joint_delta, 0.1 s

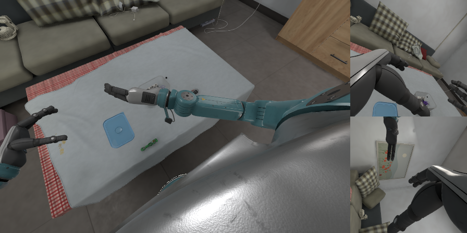R joints 31 36 -45 120 -43 -11 30, 561 -46 283, 90 26 -34, 2 77 64, 96, tips 15 -12 123, 21 106 124, 4 106 125. L joints 18 35 -1 112 94 -42 26, 551 179 296, 7 -98 -21, -100 -7 -1, 96, tips 15 12 123, 21 -106 124, 4 -106 125. Torso joints 99. Camera 222 -35 655, 36 -25 -90, -56 -83 0

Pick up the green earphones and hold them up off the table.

R425473557525645426526500t500500500i500500500m500500500 L500499500498500500498500
